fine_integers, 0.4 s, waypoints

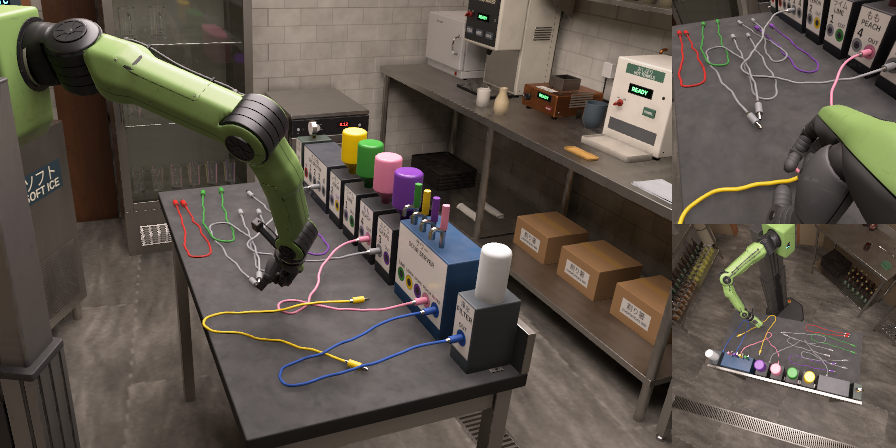R 214 -456 99, -2 52 -86, 95 -25 -17, 7, tips 17 31 107, 18 63 108, 6 43 74, -10 40 66. Base. Camera -1016 -732 845, 90 9 -42, 12 -99 4
21362,-45600,9911,-21465,-15729,-4152,721,1743,3106,10656,1784,6311,10785,637,4343,7426,-975,4045,6565,0,0,0

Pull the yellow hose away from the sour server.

17523,-48846,11746,-19537,-17973,-5043,730,1736,3100,10656,1713,6259,10793,628,4357,7465,-1022,4009,6574,14,0,-1
